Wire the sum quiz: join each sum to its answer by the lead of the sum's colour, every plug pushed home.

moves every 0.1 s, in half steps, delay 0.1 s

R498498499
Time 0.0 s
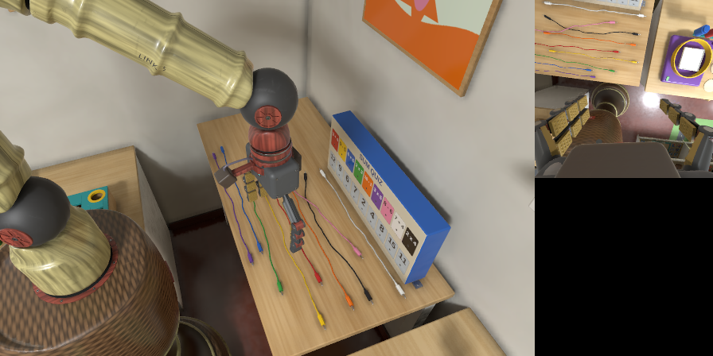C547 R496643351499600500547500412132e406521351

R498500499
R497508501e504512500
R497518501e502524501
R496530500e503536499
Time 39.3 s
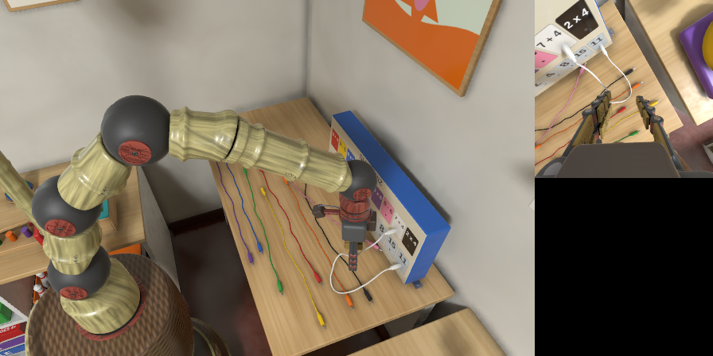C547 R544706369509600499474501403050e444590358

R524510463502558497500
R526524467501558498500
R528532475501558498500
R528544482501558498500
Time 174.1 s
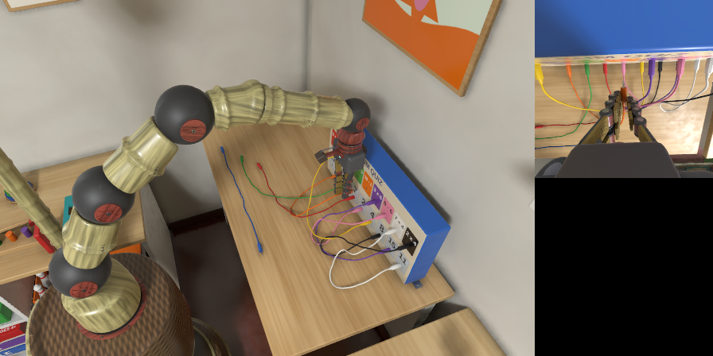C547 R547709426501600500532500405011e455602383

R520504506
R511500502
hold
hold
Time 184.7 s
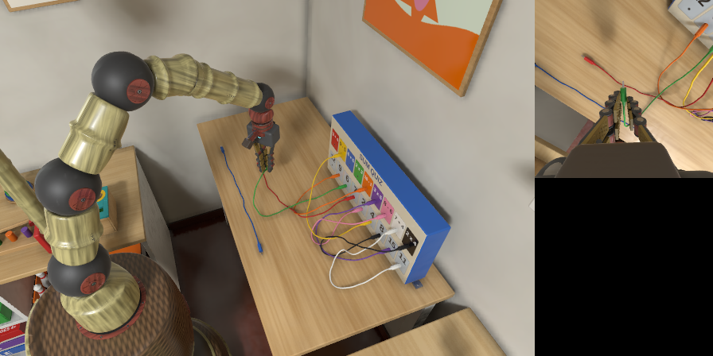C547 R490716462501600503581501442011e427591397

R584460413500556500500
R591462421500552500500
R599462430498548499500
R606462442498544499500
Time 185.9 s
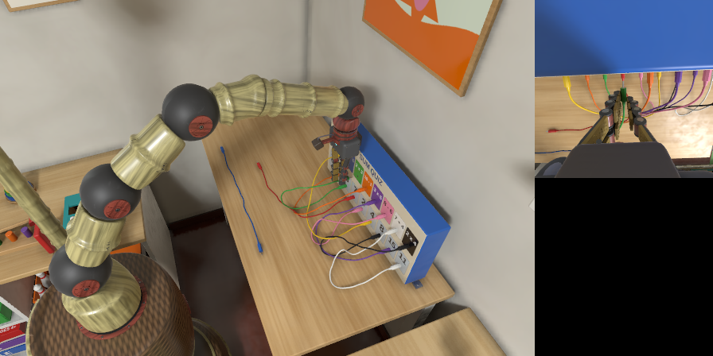C547 R546709439502600501531500405011e456605390

R508502503
R503500502
hold
R499496497
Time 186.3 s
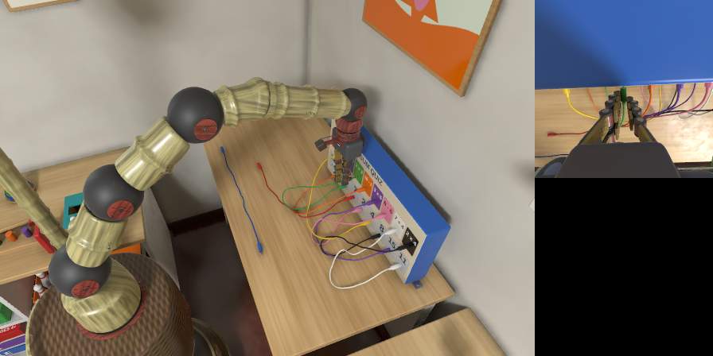C547 R548710440503600501531500405011e458608391

hold
hold
R504496500
R510496504500498500500
R511496505
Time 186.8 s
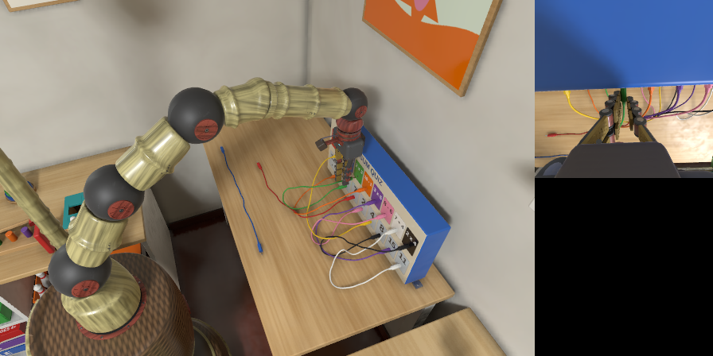C547 R549710441503600501531500405011e458608391

R511496502
R511496502
R509496501501500498500
R507496500
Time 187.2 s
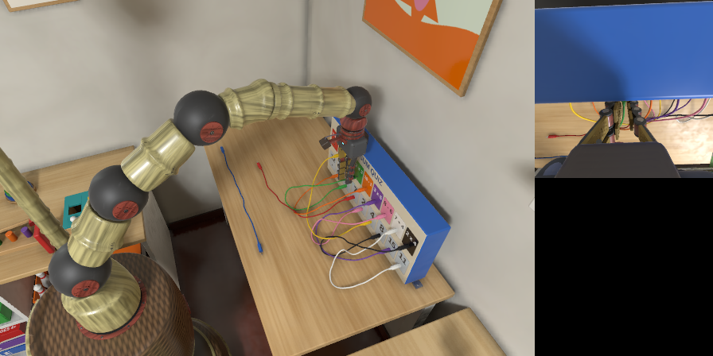C547 R551710442502600501532500405011e460610392

hold
hold
hold
R506494499
R507494500
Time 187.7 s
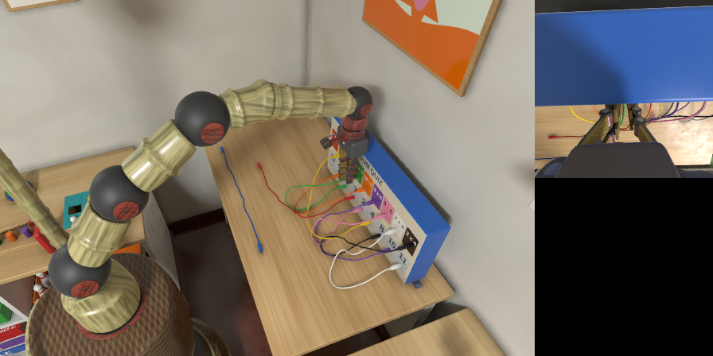C547 R552710442503600501532500405011e461611392

R511492502502500497500
R512492503
R515492502502500494500
R517492504
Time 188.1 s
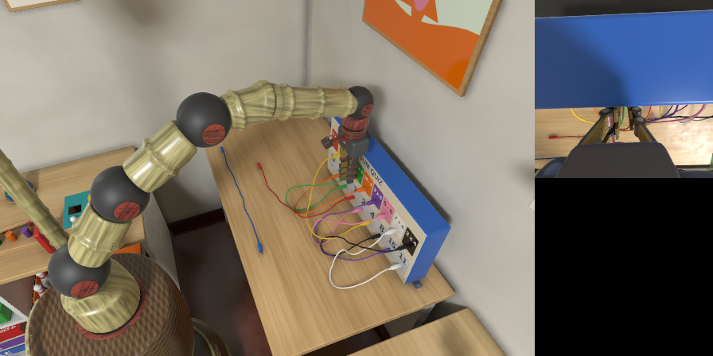C547 R552710442502600501532500405011e461612392

R517490504
R515490502
hold
hold
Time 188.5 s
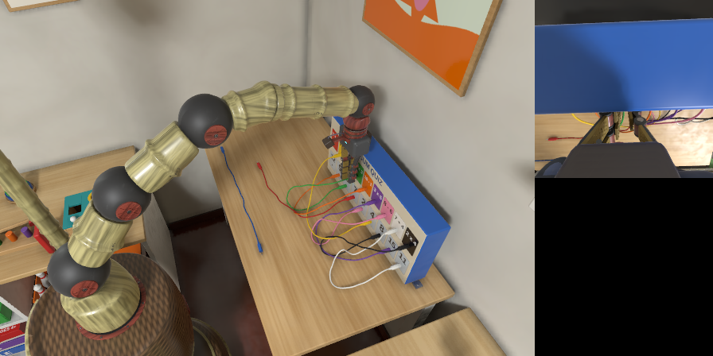C547 R553710442503600500532500405011e462613393

R504494498502500497500
R498496496501500498513
R496496495500500500500
hold
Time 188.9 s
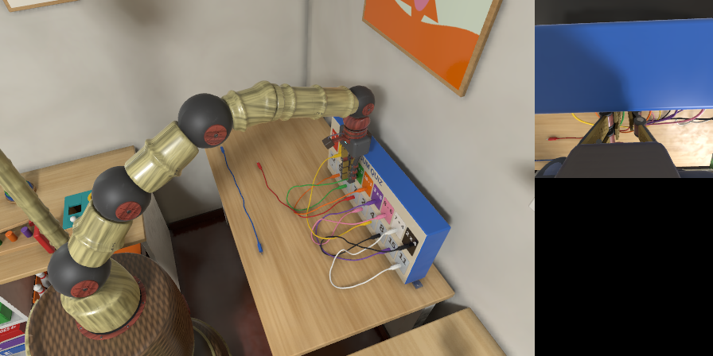C547 R553710442503600501532500405011e462613393

hold
hold
hold
R497494498
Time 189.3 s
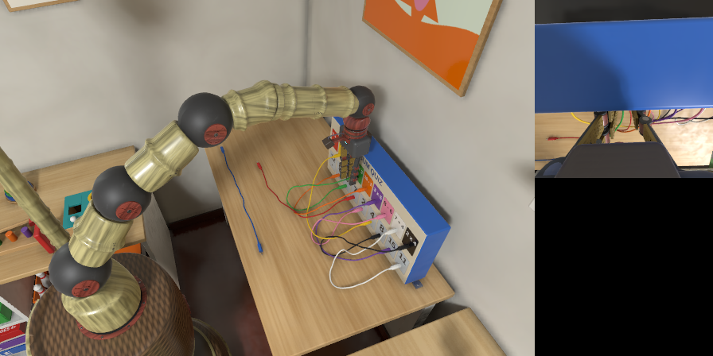C547 R553710442503600501532500405024e461612392

R482474495500498500500
R463454495500494500500
R433446516503484499500
R406460540503474499500
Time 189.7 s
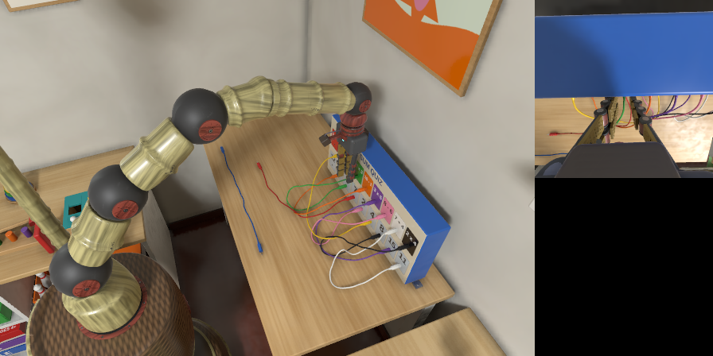C547 R550706442503600501534500406024e458607391

R395482561500466500500
R396500569500460500500
R400514571502456501500
R402518572503452502500
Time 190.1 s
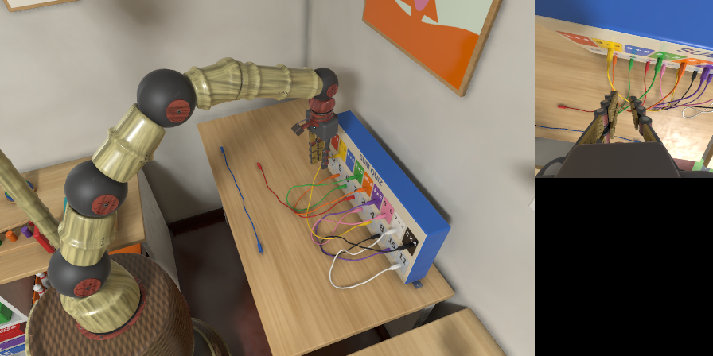C547 R529702453503600502555500417024e444598394

R402518572503450502500
R402520572504450500500
R403522573504448500500
R403526573503448502500
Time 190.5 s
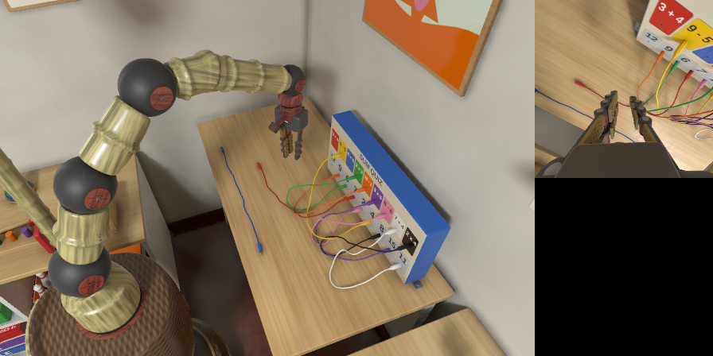C547 R508706469502600505581501442024e435595399

R405528575503448502500
R407528576503448502500
R407528576503450502500
R408530574503452502500
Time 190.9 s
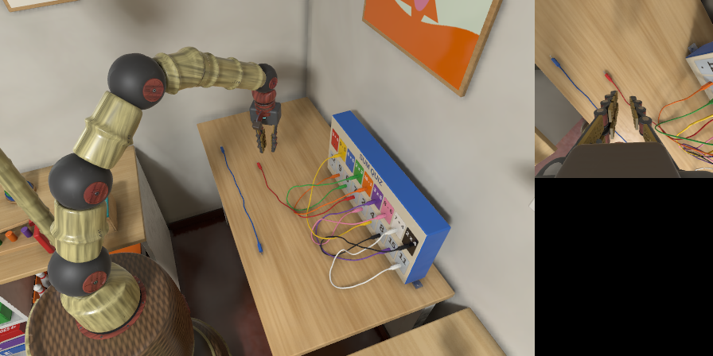C547 R487713486499600507597503477024e429597407

R408532574503454502500
R409532575503456502500
R408532577503460502500
R411534576503466502500
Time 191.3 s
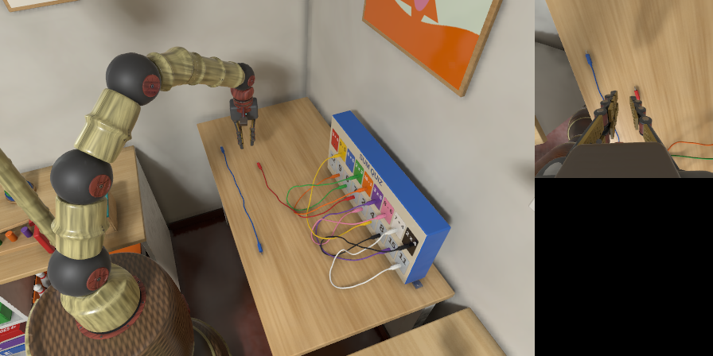C547 R467720502495600507599504512024e423602417

R417534570502476501500
R425532561502486501500
R441526548502494501500
R458522532
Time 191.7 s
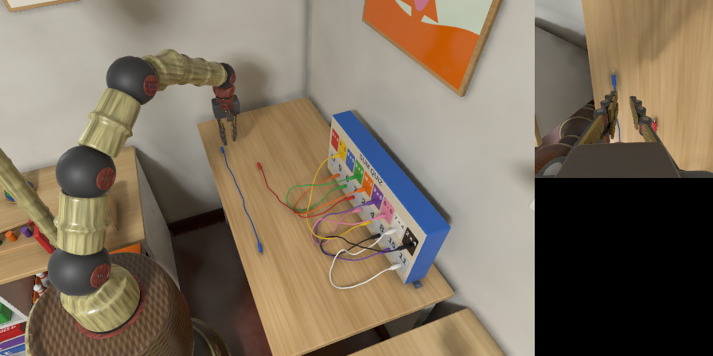C547 R449728518493600506595505530024e417609427

R475516520502500501500
R486512510
R493504503
R497500498502500501500
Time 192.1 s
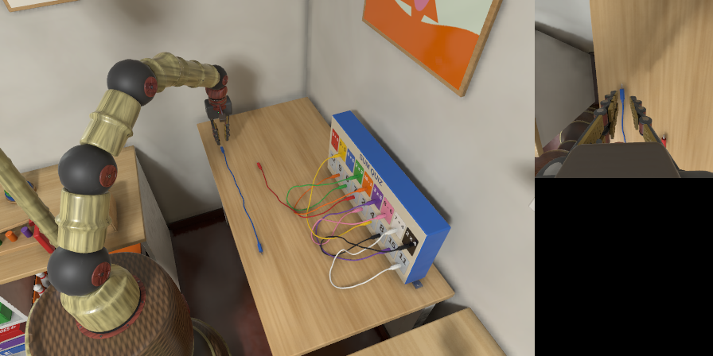C547 R443733524493600506595505531024e415613432

hold
hold
hold
R502518482
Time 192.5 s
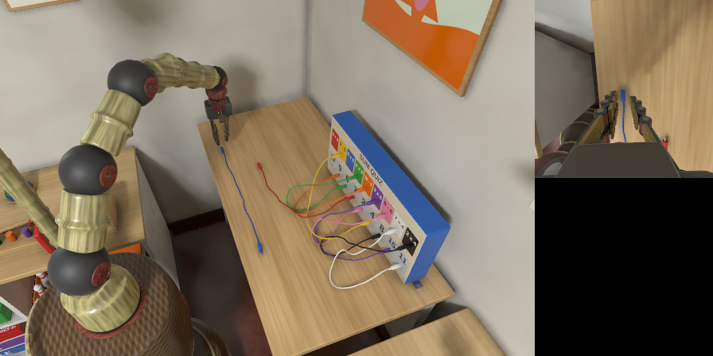C547 R442734524492599507595505531024e415613432

R501538469
R500550474
R498546489501498498500
R498534496
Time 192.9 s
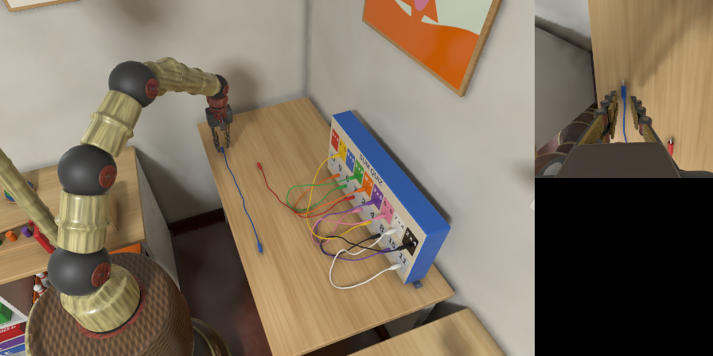C547 R443741520492599507595505531024e416614432

R498514499500500500476
R499500497
R499500494
R498502496
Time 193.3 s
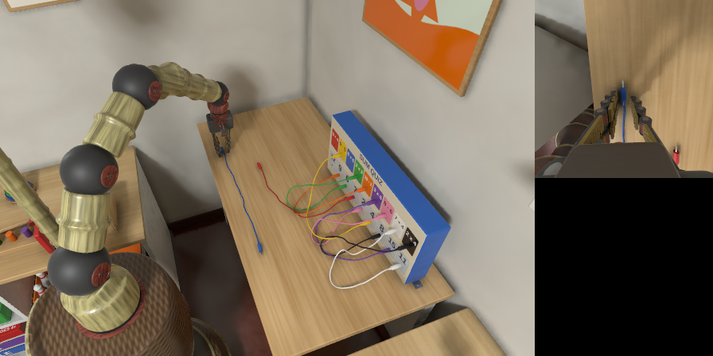C547 R443746520492600507595505532024e416617433

hold
hold
hold
Re505502510
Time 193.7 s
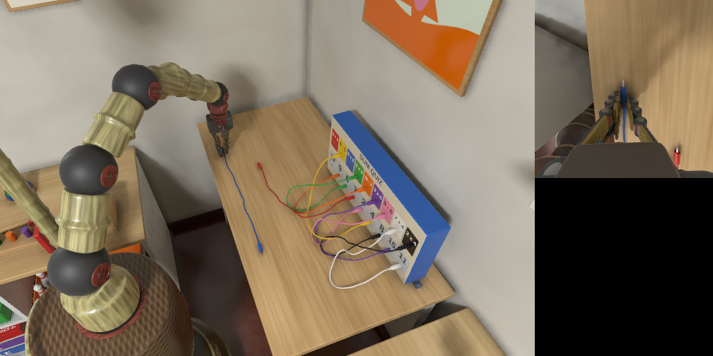C547 R442746519493600506595505532012e416617433

hold
hold
hold
R506474490500502500500
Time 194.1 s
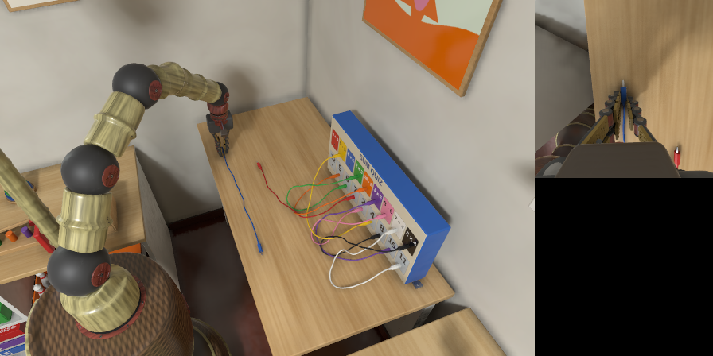C547 R442746520492599506595505532011e416616434

R514448478500506500500
R535426456503522499500
R554426435501540498500
R568438427501552498500
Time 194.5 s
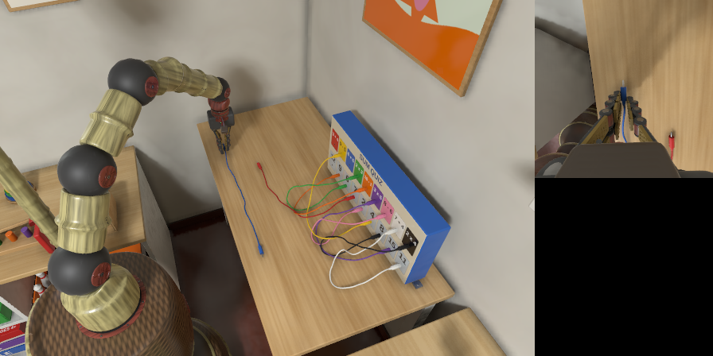C547 R446738515493599508597505525011e417610428

R574454429498556499500
R574468433498558499500
R575474439498558499500
R575478441498556499500
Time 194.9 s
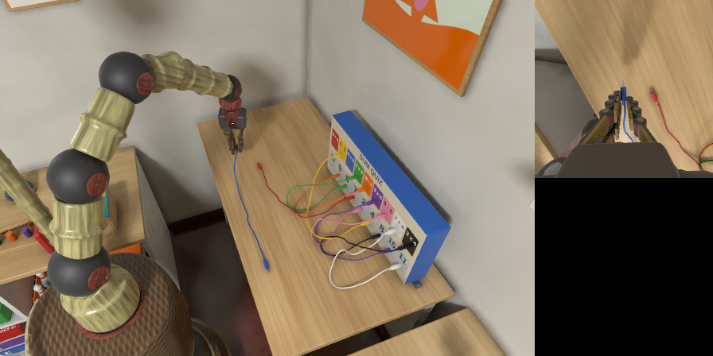C547 R461728501497599510599504485011e420600416

R576480444499556497500
R577486447498558496500
R579490451498558496500
R585494457499556497500
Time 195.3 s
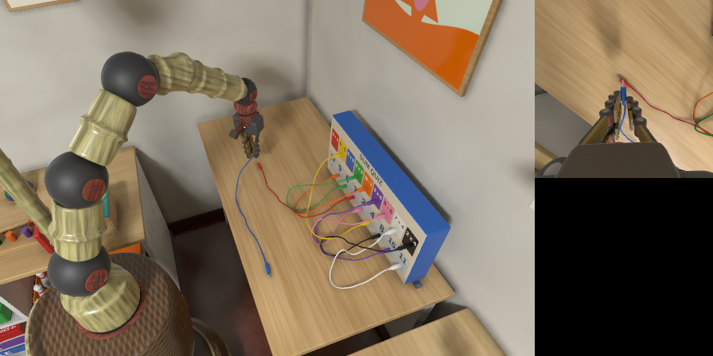C547 R478724489503600509584503445011e425597409

R591496458498556499500
R600504459498556499500
R608508465499554497500
R613516475499544497500
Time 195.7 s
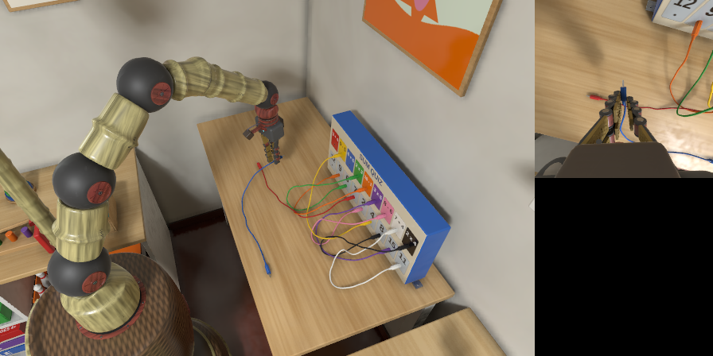C547 R498724480507600506554502416011e433600407

R614522485499532497500
R603528495499518497500
R590528503
R568524505
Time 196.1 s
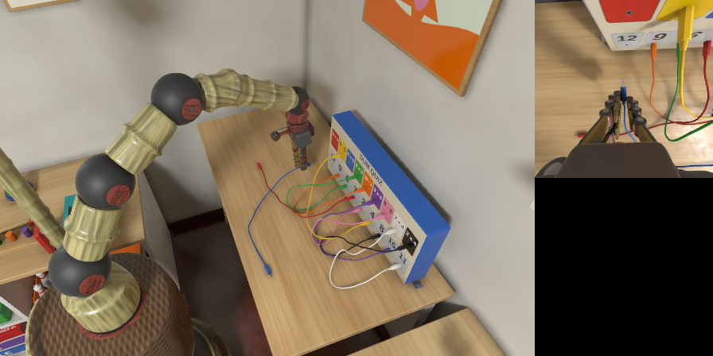C547 R522730477508600503531500405011e447612410

R548518507
R529510507
R518504505
R511500502
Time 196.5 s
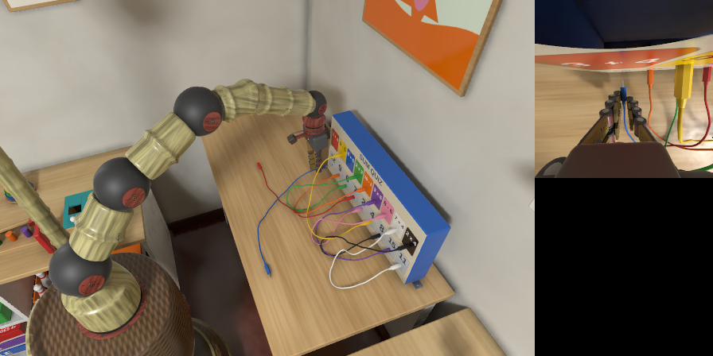C547 R533735479509600503531500405011e454621412

hold
hold
hold
R498496499
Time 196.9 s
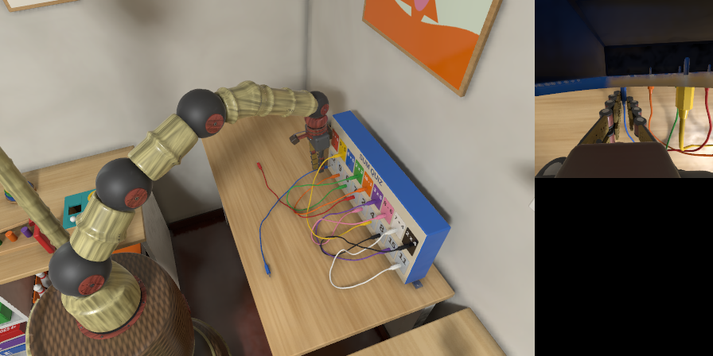C547 R535735479509599503531500405011e455622413

hold
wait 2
R504494500500498500500
R511494502
R511496502
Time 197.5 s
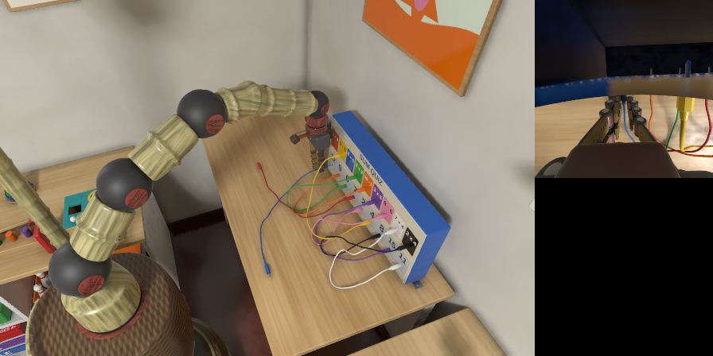C547 R536735480510599503532500405011e455623413

R507500500
R509496501
R512494500501500498500
hold
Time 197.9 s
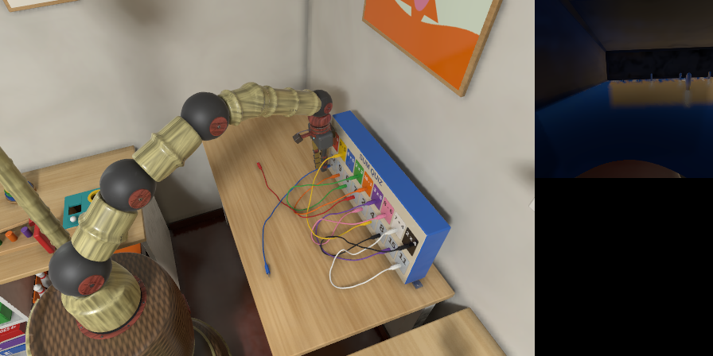C547 R538735480509600503532500405011e457625414

hold
R501494498
hold
R501494498501500498500
R501492498502500494500
R503490499503500492500
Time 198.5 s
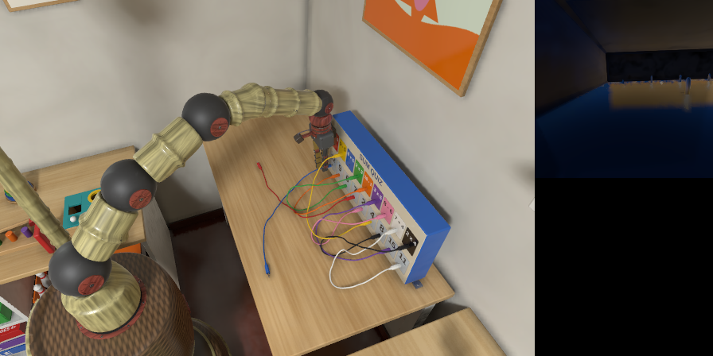C547 R538735481509599503532500405011e457626414

hold
R504488500503500495500
R509490501
R511490502
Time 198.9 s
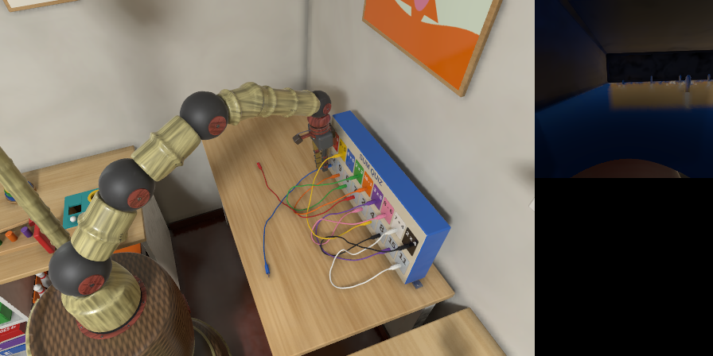C547 R538736481512599504532500405011e456624413

R515488502
R515488502
R513488501503500495500
R512490503
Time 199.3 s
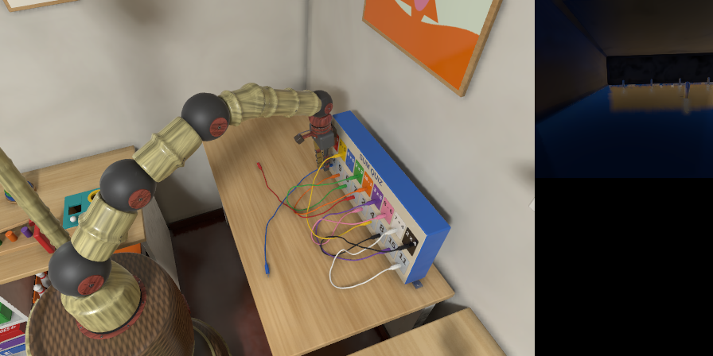C547 R540736481512599504532500405011e457626414

hold
hold
R503492499502500497500
R498494496501500498513
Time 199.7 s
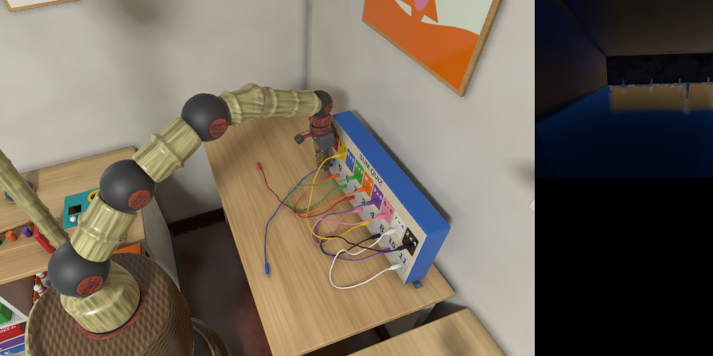C547 R540736481512599504532500405011e457626414

R495494497500500500500
hold
R496496495
hold
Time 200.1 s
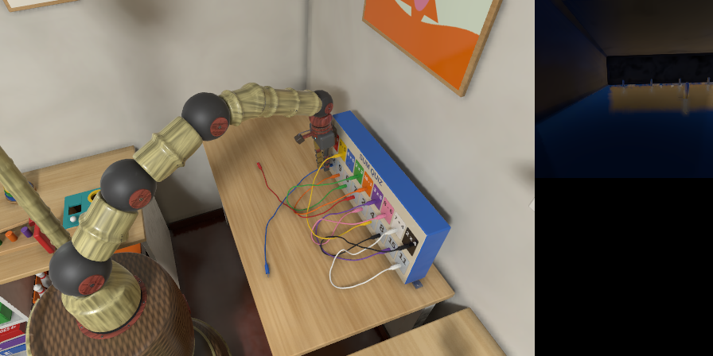C547 R540735481512599504532500405016e457625413

hold
R497492498
R485472493
R474444488500504500500
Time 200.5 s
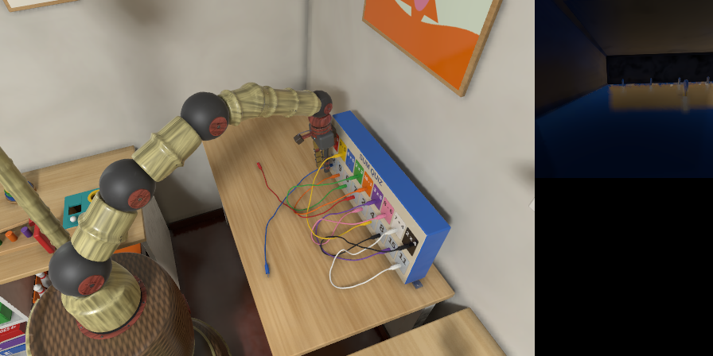C547 R539735481512599504532500405024e457625413

R468410480500510500500
R467390470500516500500
R464388453499524502500
R455402436500534504500
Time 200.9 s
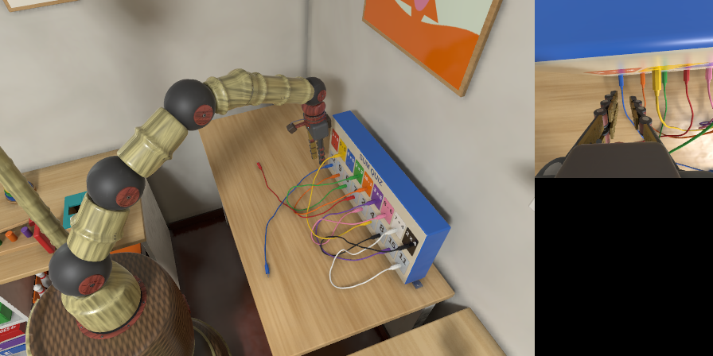C547 R533719477513599504526500403024e450612408

R449430420500546504500
R446456411500554504500
R448482407498558506500
R451502409498560506500
